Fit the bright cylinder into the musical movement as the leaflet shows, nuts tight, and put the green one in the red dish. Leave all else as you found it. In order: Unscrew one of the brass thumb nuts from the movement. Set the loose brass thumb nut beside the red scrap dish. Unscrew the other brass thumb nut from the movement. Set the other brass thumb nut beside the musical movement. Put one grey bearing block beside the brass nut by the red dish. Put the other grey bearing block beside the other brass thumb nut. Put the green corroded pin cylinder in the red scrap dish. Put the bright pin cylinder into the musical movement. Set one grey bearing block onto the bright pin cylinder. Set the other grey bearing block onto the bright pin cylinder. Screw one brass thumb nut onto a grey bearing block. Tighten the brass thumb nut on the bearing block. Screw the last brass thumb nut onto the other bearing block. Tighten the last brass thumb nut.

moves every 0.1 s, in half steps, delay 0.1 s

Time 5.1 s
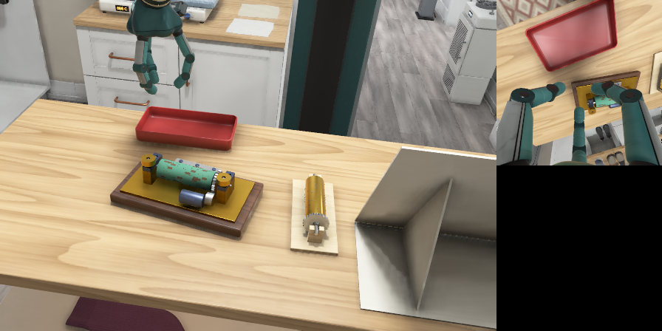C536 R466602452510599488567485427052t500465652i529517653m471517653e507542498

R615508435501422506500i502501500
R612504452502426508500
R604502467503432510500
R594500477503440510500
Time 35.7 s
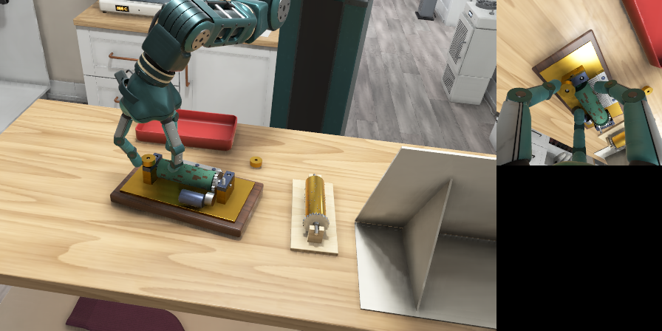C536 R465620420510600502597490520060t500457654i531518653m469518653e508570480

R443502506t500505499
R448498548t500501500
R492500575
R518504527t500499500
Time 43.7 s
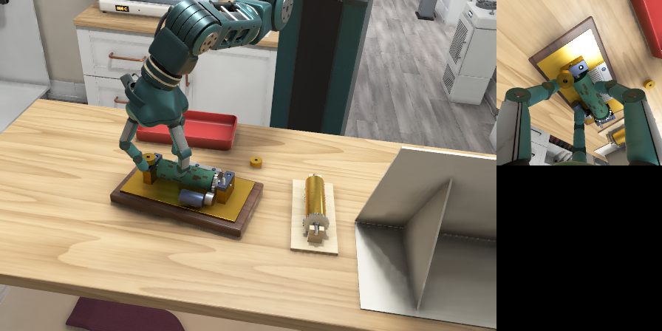C536 R469621417510599502597490520056t500462653i531518653m469518653e509569478

R448498550t500501500
R492500575
R518504529
R524502462
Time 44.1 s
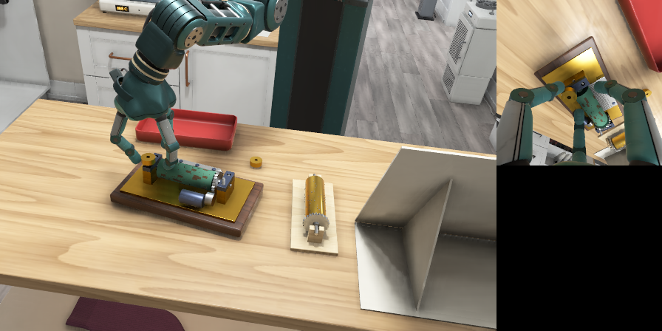C536 R462621425510599502597489520055t500465653i531518653m469518653e507573484

R542502440
R554504451
R506506479t500508498
R445502507
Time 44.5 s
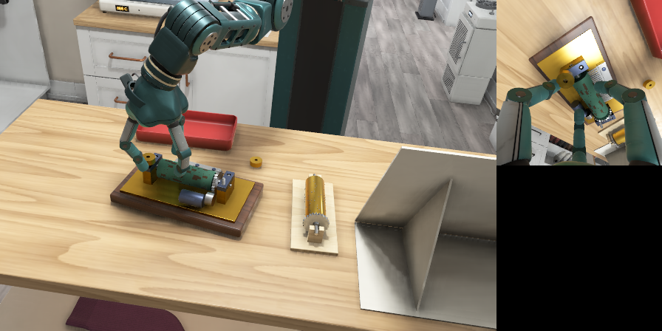C536 R469621417510599502597490520056t500463653i531518653m469518653e509569478

R448498550t500501500
R489502574t500499500
R516504528
R524502462
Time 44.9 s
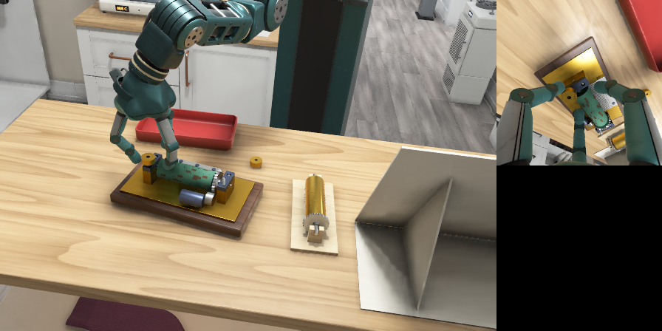C536 R462621427510599502597489520055t500465652i531518653m469518653e508574485

R542502440
R555504453
R506506481t500508499
R444502505
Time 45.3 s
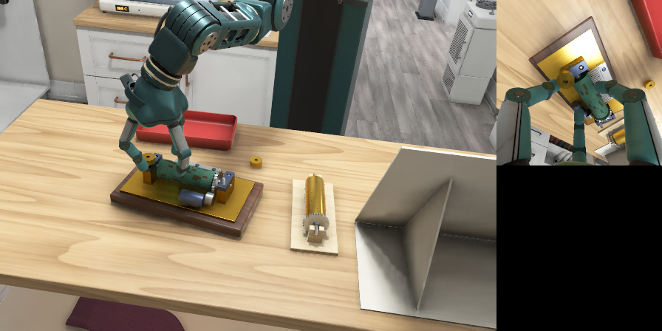C536 R469621417510599502597490520056t500463652i531518653m469518653e509569478

R448498548t500501500
R491500573
R518504527
R524502462
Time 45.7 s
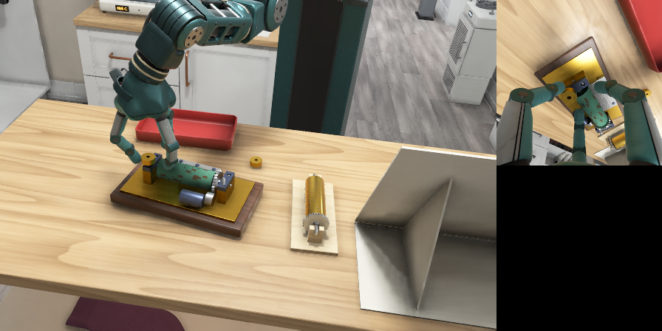C536 R462621425510599502597489520055t500465652i531518653m469518653e507573484

R543502441
R555504453
R506506479t500508499
R444502505
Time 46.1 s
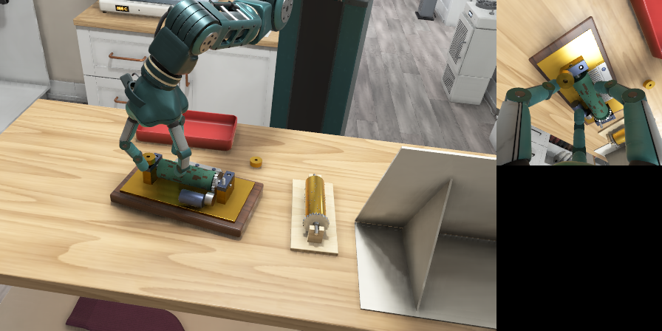C536 R469621417510599502597490520056t500463653i531518653m469518653e509569478

R448498548t500501500
R492500575t500499500
R517504530
R524502462
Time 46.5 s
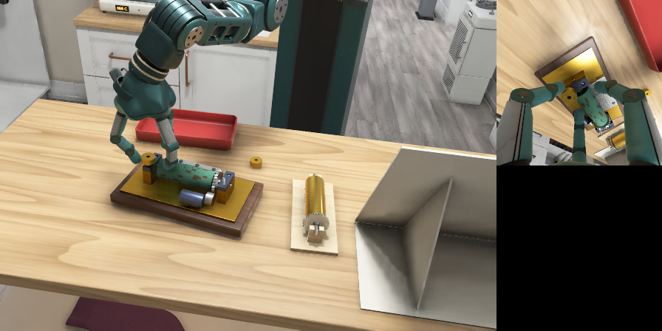C536 R462620425510599502597489520055t500465652i531518653m469518653e507573484

R542502440
R554504451
R505506482t500508499
R445500507
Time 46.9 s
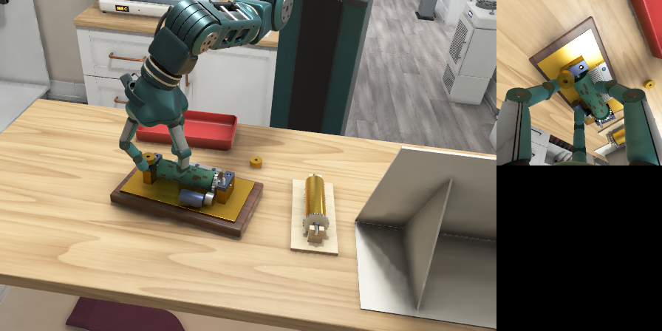C536 R469621417510599502597490520056t500463653i531518653m469518653e509569478

R448498548t500501500
R491502573
R516504528
R522502463
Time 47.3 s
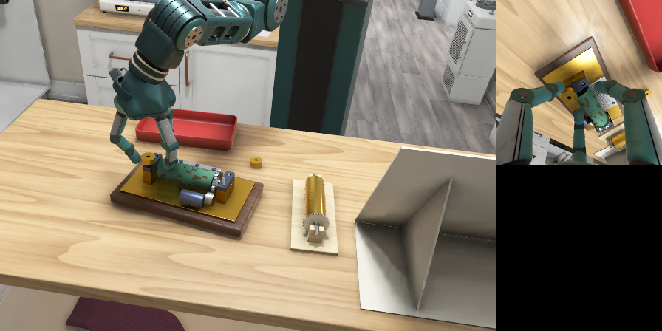C536 R462620425510599502597489520055t500465652i531518653m469518653e507573484

R542502440
R555504453
R506506481t500507499
R443502506
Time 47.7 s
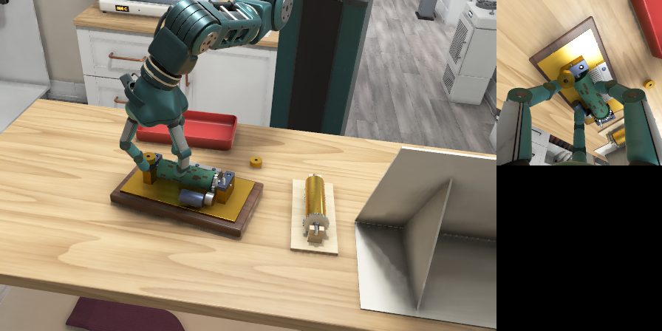C536 R469621417510599502597490520056t500463653i531518653m469518653e509569478

R448498548t500501500
R491500573t500499500
R516504528t500499500
R522502463
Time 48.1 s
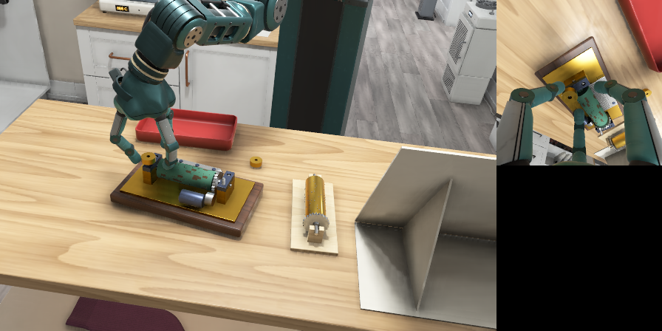C536 R462620427510599502597489520055t500465653i531518653m469518653e508573484

R543502441
R554506456t500504499
R503506483t500506499
R440500500t500502500
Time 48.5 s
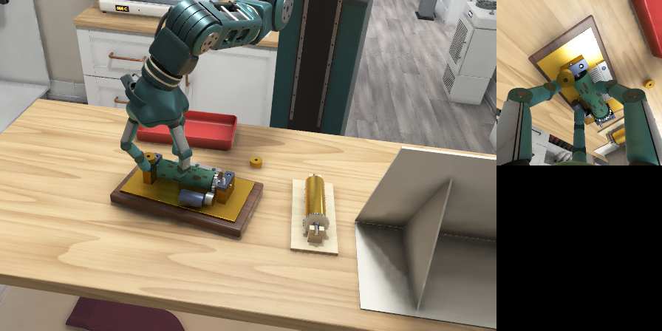C536 R469621417510599502597490520056t500464653i531518653m469518653e509569478

R436498506
R470502503
R496504497
hold
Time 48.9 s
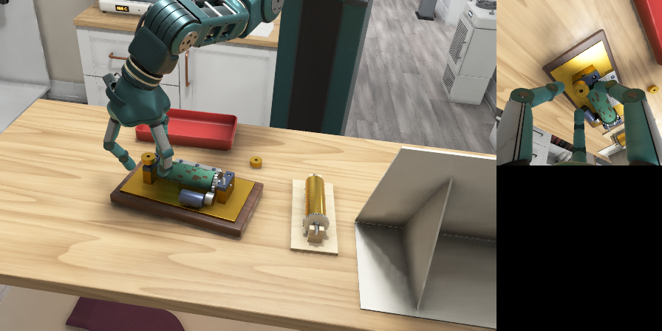C536 R460620418511599502597489520055t500465653i531518653m469518653e504565477

R503502501499500503500t500503500i497498500m503499500
R495502513497500512500t500506500i495497500m504497500
R490504525496506520500
R494504519498544514500t500504499i495497499m505497499
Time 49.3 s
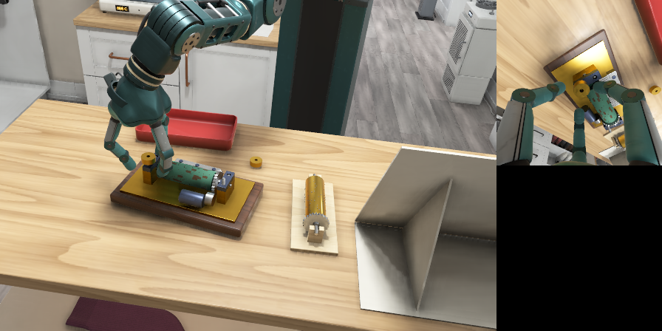C536 R459620419505600501598495520048t500468653i528516653m472516653e507570481

R498502505501578506500t500514495i483490493m517490493
R501502497501562502500t500501500i499500500m501499500
R499502498
hold
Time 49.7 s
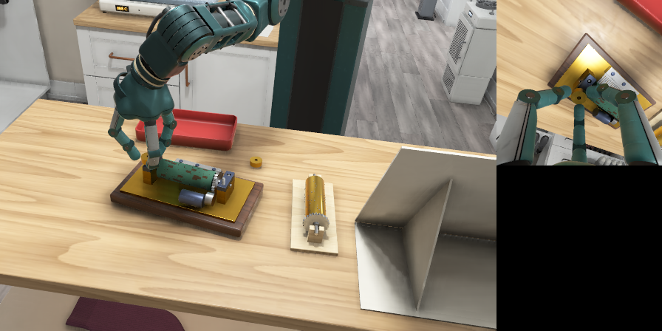C536 R458620421500600499598500482026t500478650i517510649m482510649e507566476

R498500501500500500500t500497501
hold
hold
Rt500503500i498499500m502499500
